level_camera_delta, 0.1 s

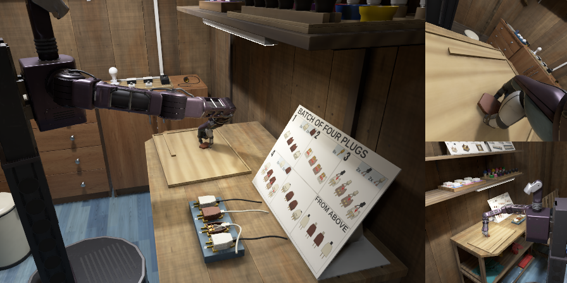R -40 566 1188, 0 100 0, -75 0 67, 21, tips 13 16 105, 13 62 106, 5 37 62, -8 33 56, -18 33 50. Base. Camera 587, -1 42 91, 100 2 0

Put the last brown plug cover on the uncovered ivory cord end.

R500500500500500500485t500506499i500495499m500500500r500500498l500500499 B500500500
